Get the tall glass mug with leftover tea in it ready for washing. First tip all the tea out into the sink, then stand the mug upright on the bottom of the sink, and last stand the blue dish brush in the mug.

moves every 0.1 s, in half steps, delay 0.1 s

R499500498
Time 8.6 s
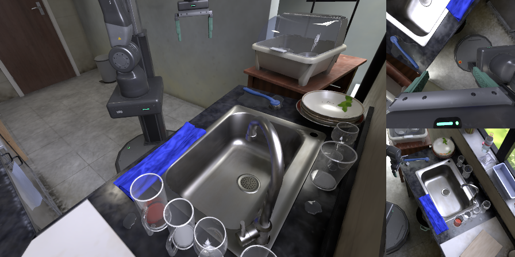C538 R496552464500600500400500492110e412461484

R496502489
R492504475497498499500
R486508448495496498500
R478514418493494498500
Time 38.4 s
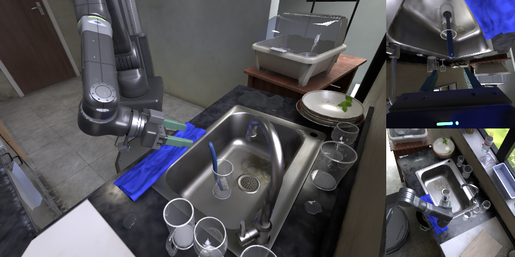C538 R489590360584550523473500596064e432491411

done
